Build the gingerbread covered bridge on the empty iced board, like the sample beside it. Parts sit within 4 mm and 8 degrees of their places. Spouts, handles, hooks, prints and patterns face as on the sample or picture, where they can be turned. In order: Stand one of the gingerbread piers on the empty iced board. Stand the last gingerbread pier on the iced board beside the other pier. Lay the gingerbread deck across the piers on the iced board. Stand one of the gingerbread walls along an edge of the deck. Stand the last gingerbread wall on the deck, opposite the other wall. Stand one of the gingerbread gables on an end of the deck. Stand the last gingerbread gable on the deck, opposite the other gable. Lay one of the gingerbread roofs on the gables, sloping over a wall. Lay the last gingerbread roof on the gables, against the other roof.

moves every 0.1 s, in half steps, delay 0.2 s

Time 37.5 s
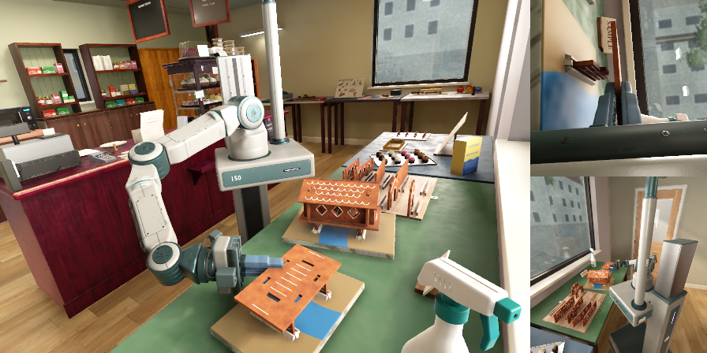C520 R500590366599506491505400496006e412552446

R498514500502502498500
R498516500
R500516500
R500514500
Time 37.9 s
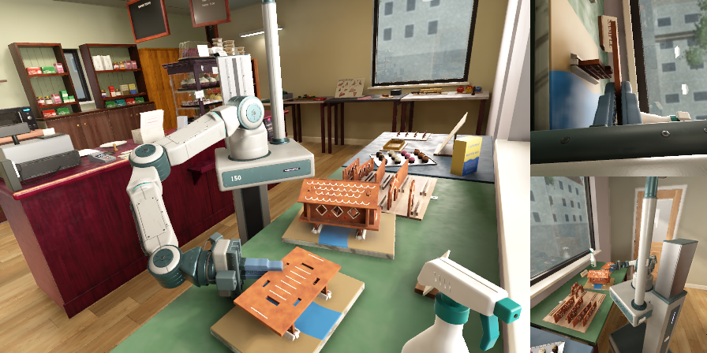C520 R500592366599505489504400495006e412553447

hold
hold
hold
R500500500500500500517
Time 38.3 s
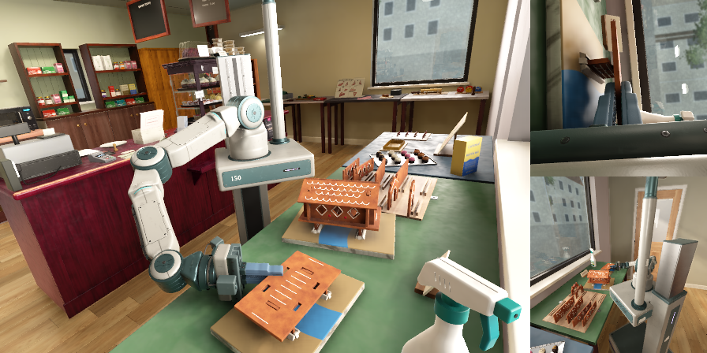C520 R500594366599505489504400495006e413555447

hold
hold
hold
R493500504
R475498509
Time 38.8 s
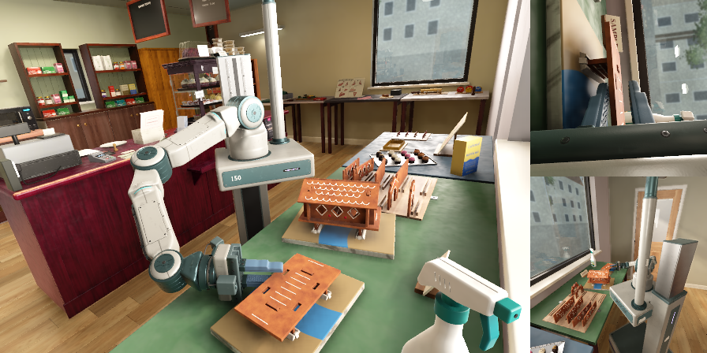C520 R500594366599505489504400495023e413555447

R450494516500500500497
R427488523
R444468526504500501500
R495440526509498504500
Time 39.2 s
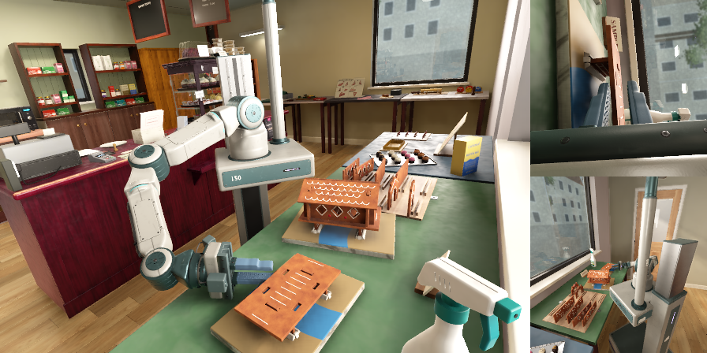C520 R493594368599505489504400495020e410554449

R546420525516494507500
R571418528520494508500e496420489
R578422531522494510500e503418487
R579426535523494512500
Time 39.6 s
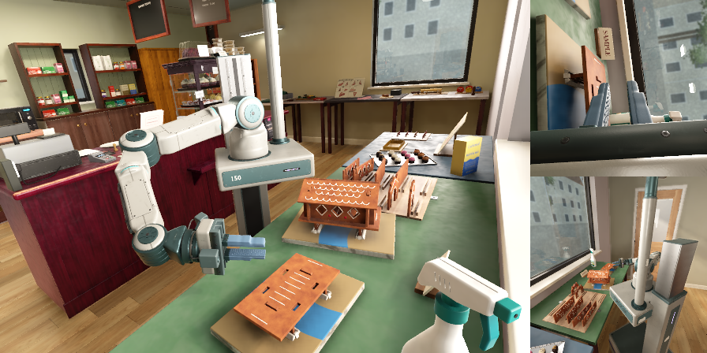C520 R494581374599509492508401487020e404543453

R580432541523494512500
R580446553523494514500
R580452563523494514500
R582460571521494514500
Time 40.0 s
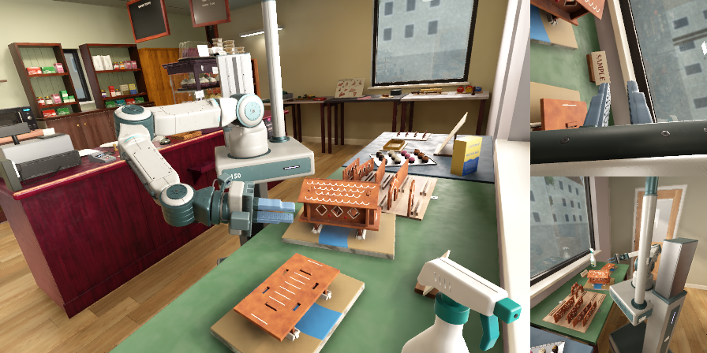C520 R510567381598517498516405472020e406526450

R581470575521494514500
R577476580519494514500
R574484585520494516500e537438492
R573488587520494516500
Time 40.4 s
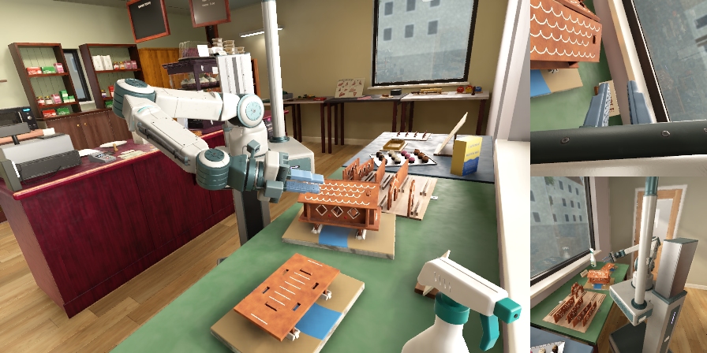C520 R527559396596527506527413458020e411509447

R573490589518494517500
R571492590518494517500
R570498592518494517500
R568500592516494517500
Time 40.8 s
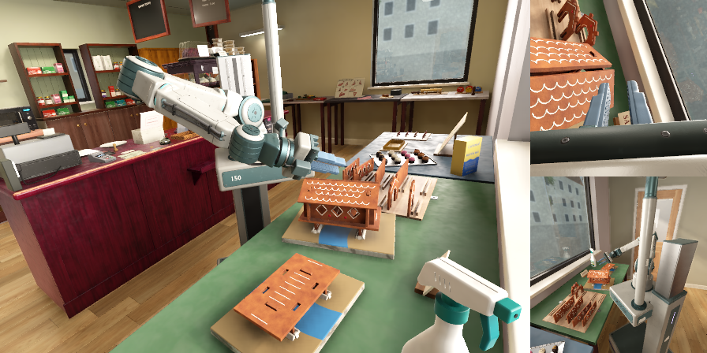C520 R542557414592537514539423449020e420496445

R564502595514494518500
R563502598516494517500
R561504598516494517500
R561506598514494520500
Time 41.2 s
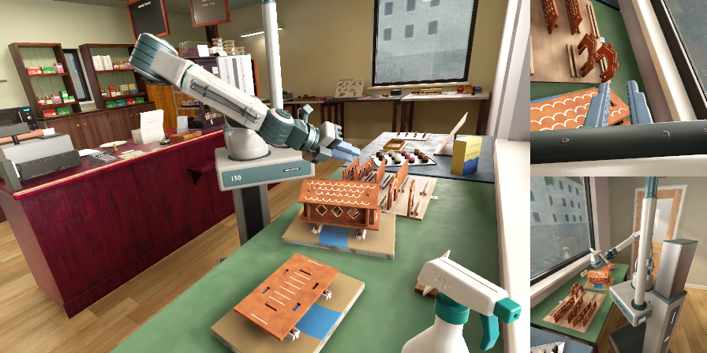C520 R556557434586546522550435442020e432485442

R557510601514494520500
R553512601515494522500
R547514603513494522500
R546516605513494522500
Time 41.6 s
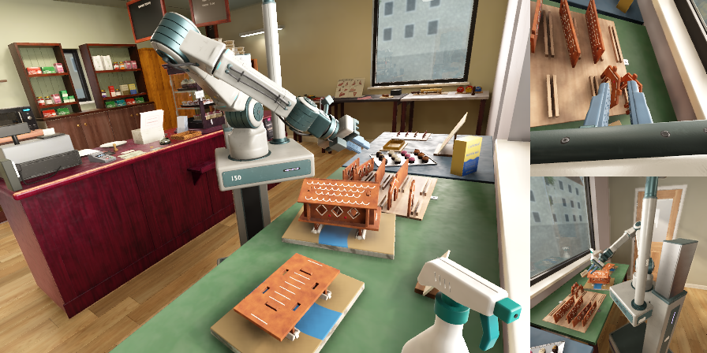C520 R569559454578555531560449438020e449476439

R540522606513494522500
R534526607511494524500
R524532609511494524500
R516538609511494524500
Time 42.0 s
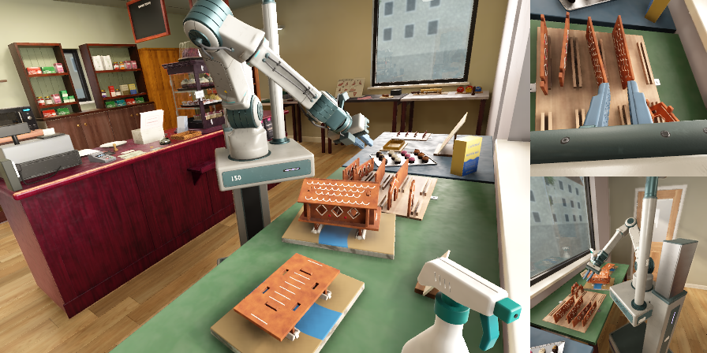C520 R578563476567563540570466437020e470470439

R503544606511494524500
R495548605509494525500
R490552604507494523500
R489556598507494523500
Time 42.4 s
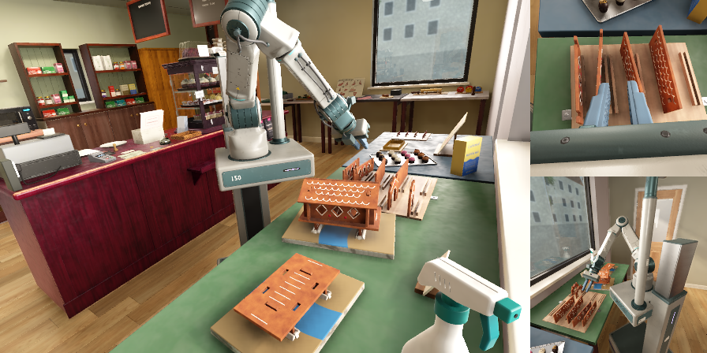C520 R581571498553570547577484438020e492468442

R492554579504494520500
R494546552503496514500
R497532525
R498516509
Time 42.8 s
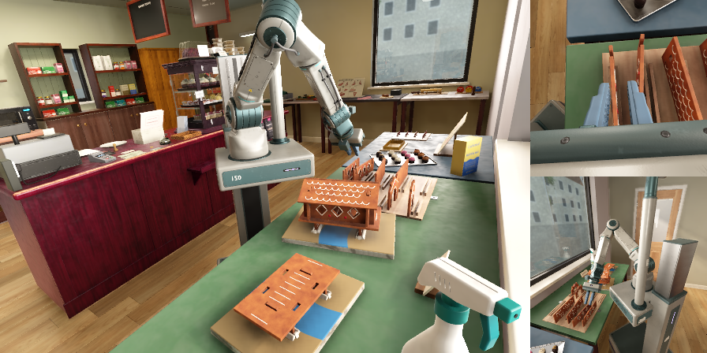C520 R579582517540575552581498441020e511473444

hold
R500498500
hold
R502504500
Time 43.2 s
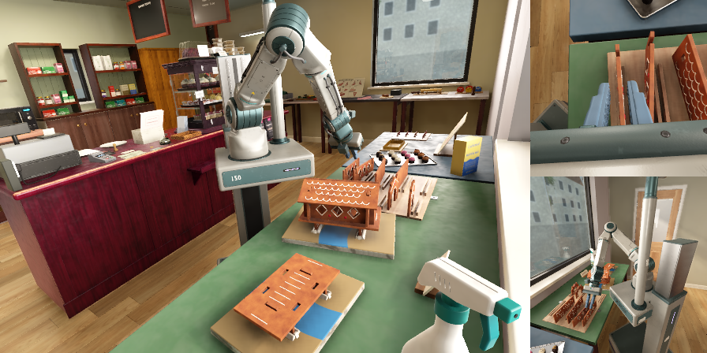C520 R579585519539576553581499441020e516478442

R502516502500498500500
R502530502502498500500
R503544504
R503544504
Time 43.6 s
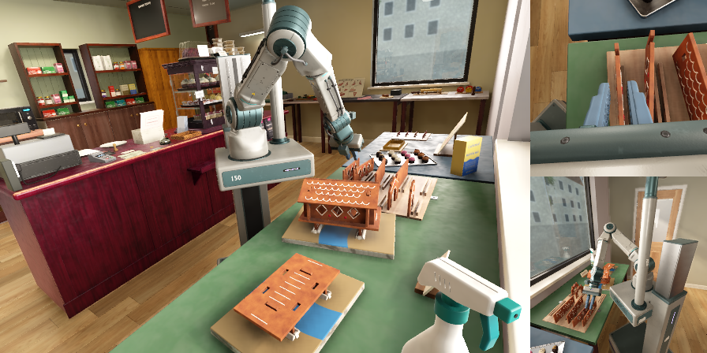C520 R579587519538576553581499442020e517479441

R503534505
R501520504
R500510500
R500504500500500500487
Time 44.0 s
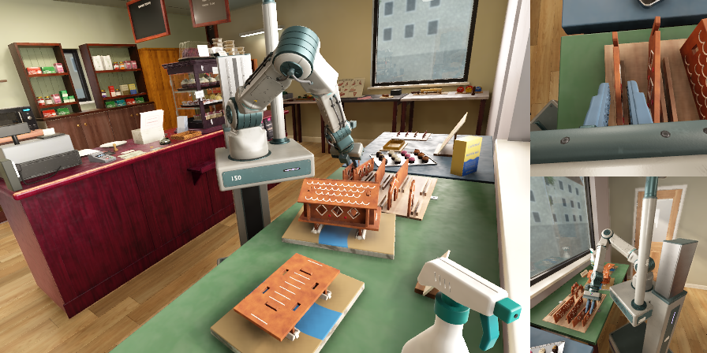C520 R580595520538575554581500442020e520491436

R500502500
hold
R500502500500500500497
hold
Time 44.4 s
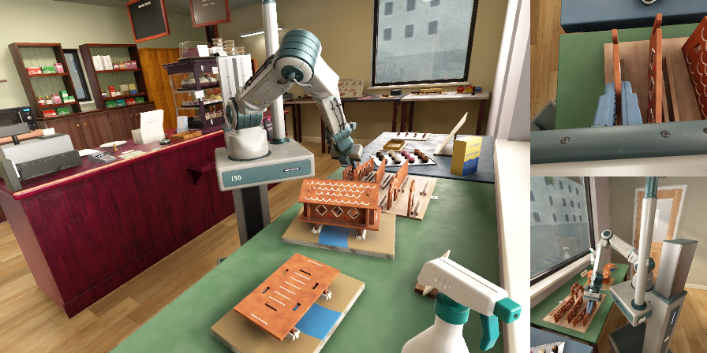C520 R580596520538575554581500442006e521493435

hold
R500502500500500500507
hold
hold
R500486500
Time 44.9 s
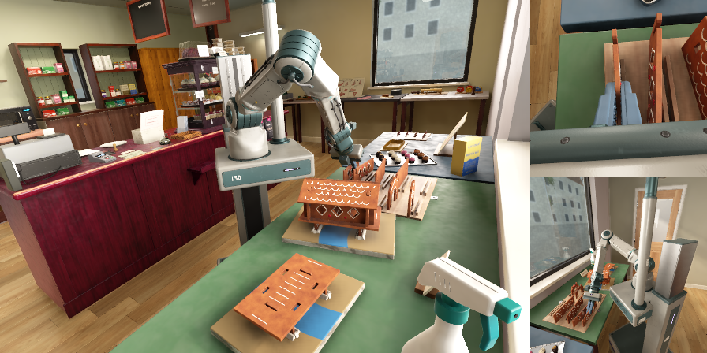C520 R580596520539575554581500442005e521493435

R500466498
R497436496500498500500
R494416491500494500500
R481416469500480500500
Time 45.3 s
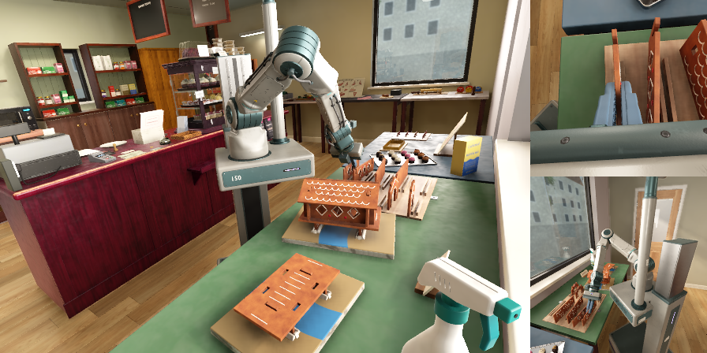C520 R580593520538575554581500442005e520489437

R467426448500468500500e456372603
R460434435500460500500
R455440430500460500500
R455446430500460500500
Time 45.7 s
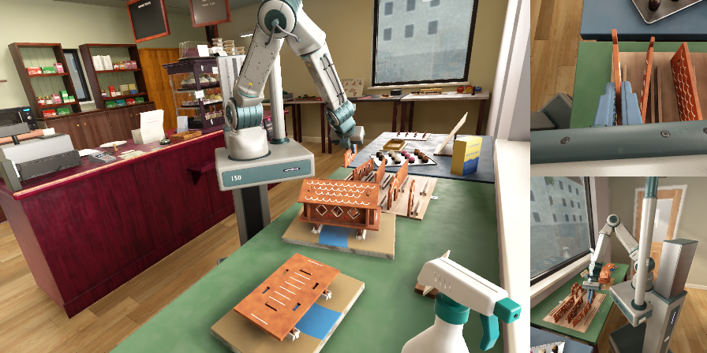C520 R576577514532575558588499452005e512462455

R455448430500458502500
R455452430500458502500
R457458429500458500500
R455466428500460500500
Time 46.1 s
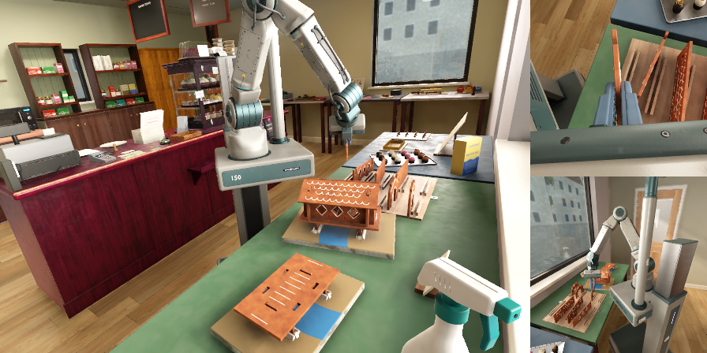C520 R567565500515575564598499479005e504452464

R455472428500460502500
R457476427500460502500
R457480427500458500500
R456484425500458500500
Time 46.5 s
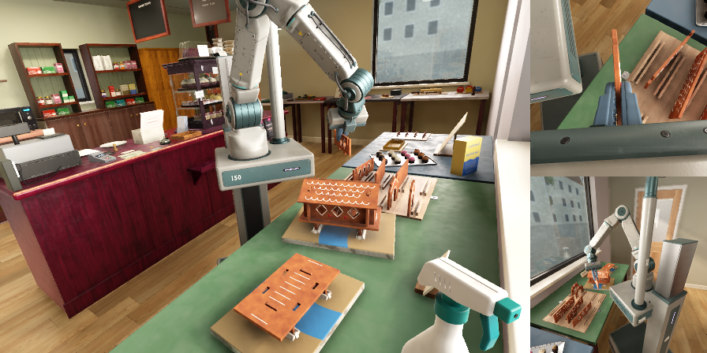C520 R558557486496575566600499507005e500451464

R457486427500458500500
R459488427500460500500
R459490427500460500500
R456492425500460502500e494520473
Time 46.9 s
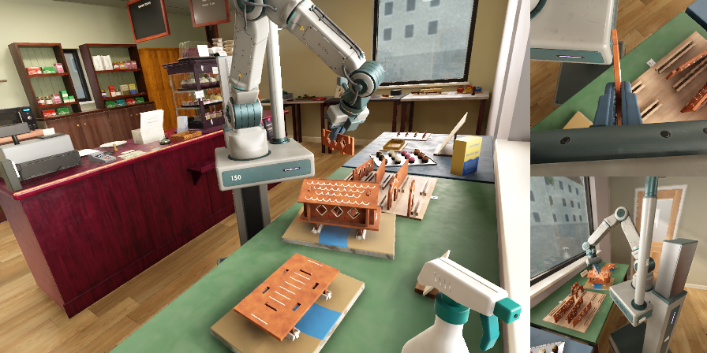C520 R549553471477575562593499536005e500453461

R456494425500460502500
R458496425500460500500
R461498426500460500500
R461500426500460500500
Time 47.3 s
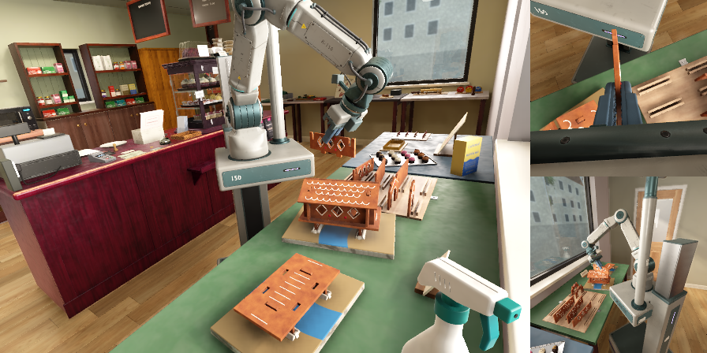C520 R541551456461575553580499560005e498457456

R458500425500458500500
R458500425500458500500
R460502424498460500500
R462504424498460500500
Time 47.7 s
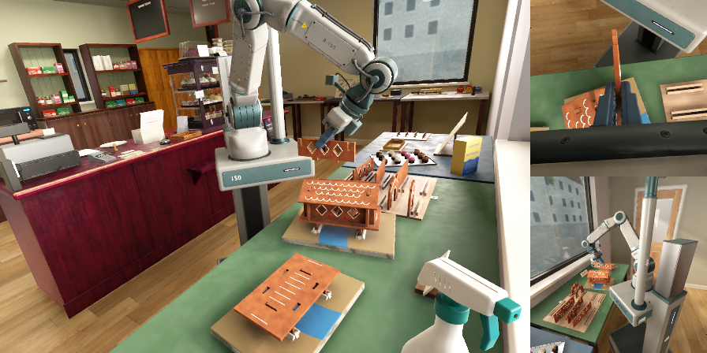C520 R532551441448575540559499581005e498459452

R462506424500460500500
R460508424500460500500
R462508424500460500500
R462510424498460500500e481506487
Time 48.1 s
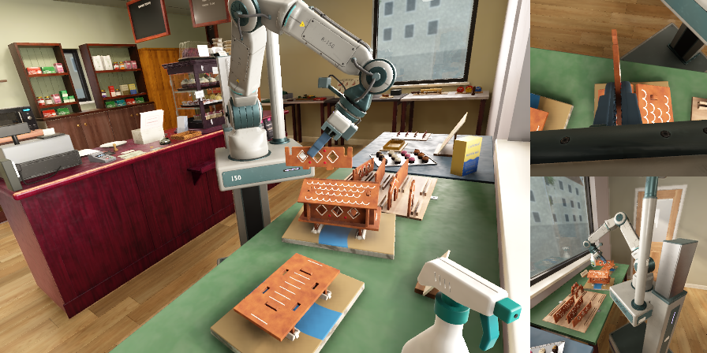C520 R524552425438575523534499594005e496461450

R464512424498460500500
R464516424500460500500
R464518424500460500500
R464520424500460498500
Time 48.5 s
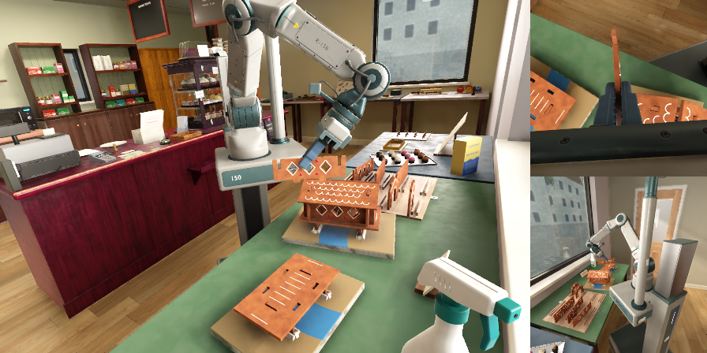C520 R516554409434575505506499600005e493462447

R464524424500460498500
R466530423500460500500
R466536425498460500500
R466540425498460500500e469518480
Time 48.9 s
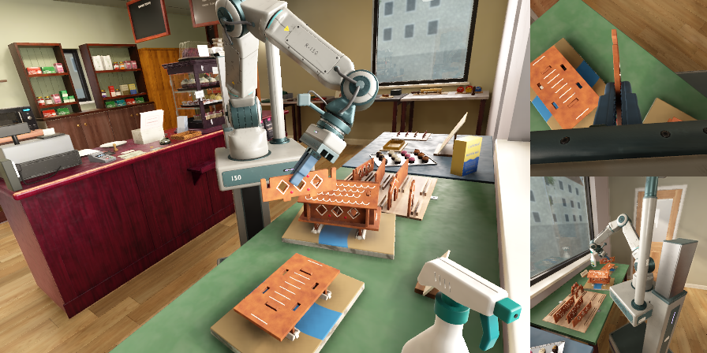C520 R509558393436576486478499598005e489464445

R466544425500460498500
R466548425500460498500
R468550425500460498500
R469554429500460500500
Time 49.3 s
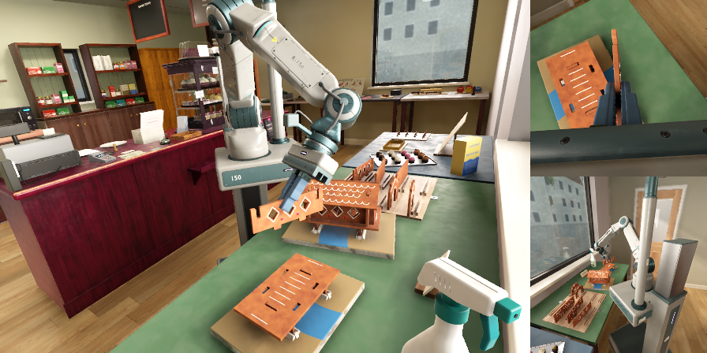C520 R501566377442575469451499587005e483467441

R472556434500464500500
R481554455498474498500
R491544475498486498500
R496526491
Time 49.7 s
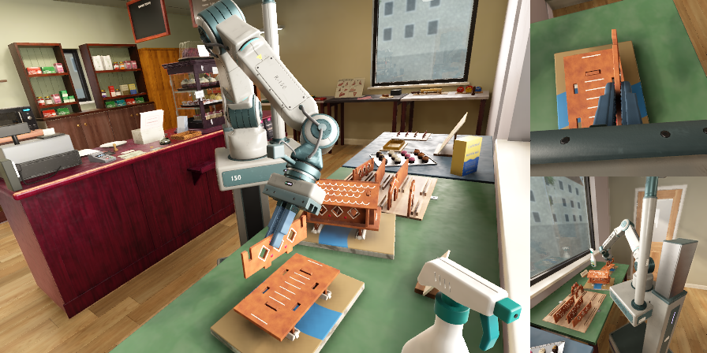C520 R495577363453575454429499571005e478473436

hold
hold
R500498502
hold
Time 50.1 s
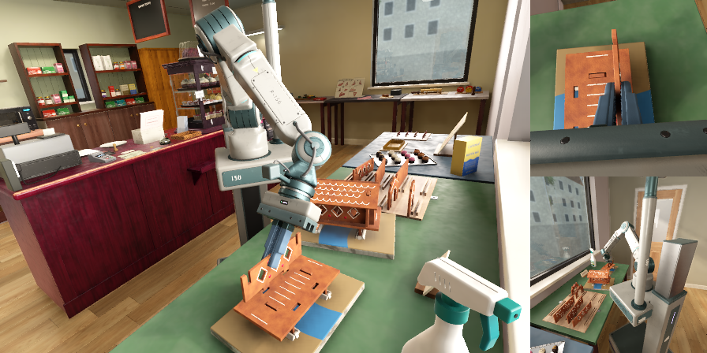C520 R494583359456575450425500566005e477477433

hold
R498504500500498500500e491504498
R496508499
R496512501
R502512500
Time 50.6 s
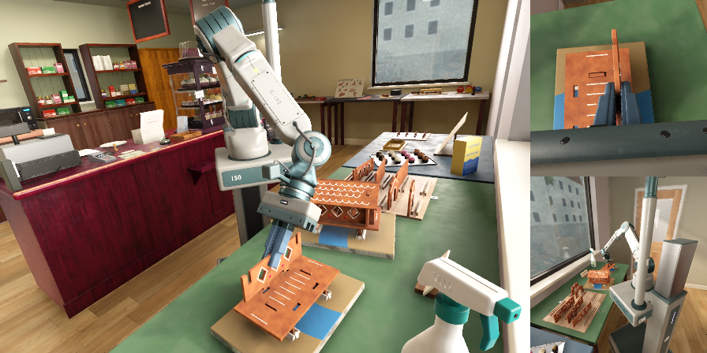C520 R494584359457575450425500566005e476477433

R502512502
R500510500
R500506500
R500502500
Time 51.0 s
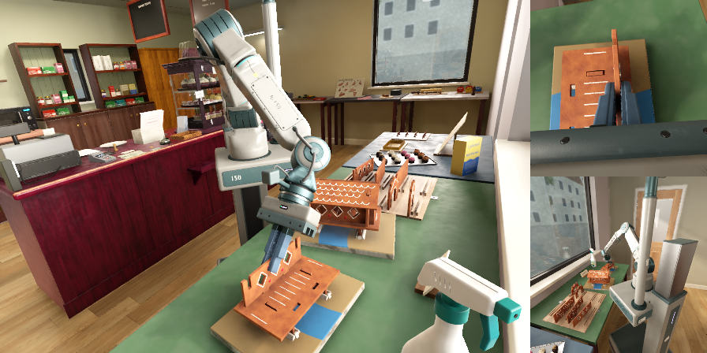C520 R493586359457575450425500566005e476478432

hold
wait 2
R500500500500498500515
hold
R500500500500500500500
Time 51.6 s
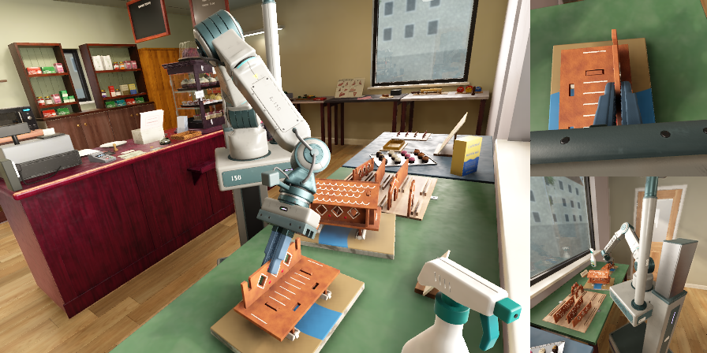C520 R493587359457575450425500566005e476479432

hold
R500496500
R503482504
R506462507
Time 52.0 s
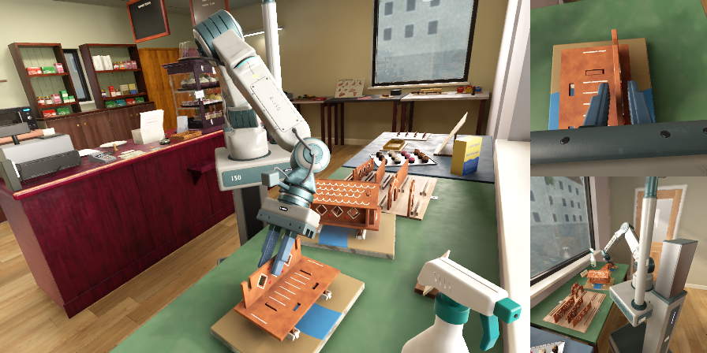C520 R493587359457575450424500565020e476479432

R514438507500496500500
R525426503500490500500
R545444499500478500500e497468525
R562470494500466500500
